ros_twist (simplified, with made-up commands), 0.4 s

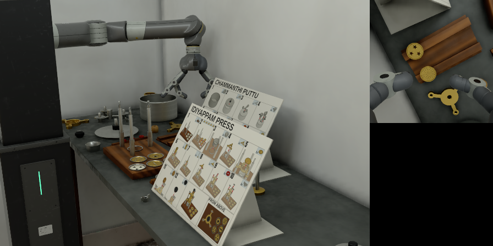R 17 -671 948, -18 10 -98, 43 90 1, 53, tips 0 -39 161, 30 125 157, 0 37 163, -30 124 157. Base. Camera -1766 257 1437, 86 -43 -29, -45 -89 -3

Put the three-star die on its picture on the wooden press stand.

twist: {linear: {x: -0.085, y: -0.056, z: -0.185}, angular: {x: 0.03, y: 0.10, z: 0.68}}
gripper: {position: 0.053}
thumb: {thumb_x: 0.000, thumb_y: 0.000, thumb_z: 0.000}
index: {index_x: 0.000, index_y: 0.000, index_z: 0.000}
middle: {middle_x: 0.000, middle_y: 0.000, middle_z: 0.000}
ring: {ring_x: 0.000, ring_y: 0.000, ring_z: 0.000}
cmd_vel: {linear: {x: 0.000, y: 0.000}, angular: {z: 0.000}}
